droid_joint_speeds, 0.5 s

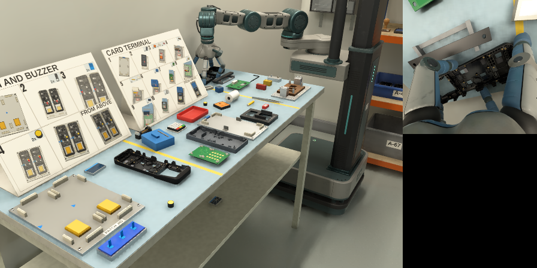R joints -41 -18 78 13 -59 95 94, 403 562 20, 4 -8 -100, 91 41 0, 77, tips 0 -48 157, 116 0 145, 0 48 157, -113 0 147. Torso joints 514. Base. Camera -588 2037 586, 51 -73 -44, -82 -57 0

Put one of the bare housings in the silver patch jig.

[-0.05, 0.05, -0.33, 0.32, 0.14, 0.01, -0.13, 0.62, 0.000, 0.002, 0.001, -0.002, 0.000, 0.002, 0.000, 0.000, 0.000, 0.003, 0.000, 0.002, 0.000, 0.000, 0.000, 0.000]
